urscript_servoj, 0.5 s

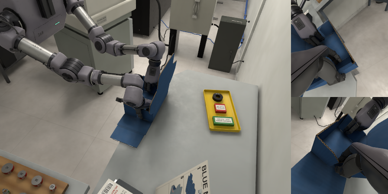R joints 56 -10 40 23 -88 -84, 665 -100 822, 11 -14 -98, -1 99 -14, 12, tips 16 40 123, 21 53 125, 5 83 126, -14 81 122, -32 66 111. L joints 48 -14 59 10 -103 -72, 615 115 844, -3 31 -95, -9 95 31, 40, tips 16 -28 123, 24 -82 126, 5 -84 125, -12 -42 57, -28 -40 52. Torso joints 390. Base. Camera 982 -754 1695, -29 64 -71, 91 42 1
servoj([0.9838, -0.1663, 0.7067, 0.3992, -1.5390, -1.4685]) # right
rq_move(222) # right
set_thumb([0.016, 0.040, 0.123]) # right
set_index([0.021, 0.053, 0.125]) # right
set_middle([0.005, 0.083, 0.126]) # right
set_ring([-0.014, 0.081, 0.122]) # right
set_little([-0.032, 0.066, 0.111]) # right
servoj([0.8449, -0.2415, 1.0258, 0.1684, -1.7934, -1.2579]) # left
rq_move(149) # left
set_thumb([0.016, -0.028, 0.123]) # left
set_index([0.024, -0.082, 0.126]) # left
set_middle([0.005, -0.084, 0.125]) # left
set_ring([-0.012, -0.042, 0.057]) # left
set_little([-0.028, -0.040, 0.052]) # left
set_torso([0.390])
set_base([0.000, 0.000, 0.0000])

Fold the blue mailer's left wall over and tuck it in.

servoj([0.9713, -0.1703, 0.7001, 0.3838, -1.5438, -1.4725]) # right
rq_move(254) # right
set_thumb([0.020, 0.063, 0.112]) # right
set_index([0.020, 0.035, 0.117]) # right
set_middle([0.005, 0.094, 0.129]) # right
set_ring([-0.013, 0.081, 0.122]) # right
servoj([0.8403, -0.2548, 1.0244, 0.1608, -1.7881, -1.2536]) # left
rq_move(195) # left
set_thumb([0.017, -0.054, 0.114]) # left
set_index([0.025, -0.078, 0.126]) # left
set_middle([0.005, -0.082, 0.125]) # left
set_ring([-0.012, -0.043, 0.056]) # left
set_little([-0.028, -0.040, 0.051]) # left
set_base([0.000, 0.000, 0.0003])
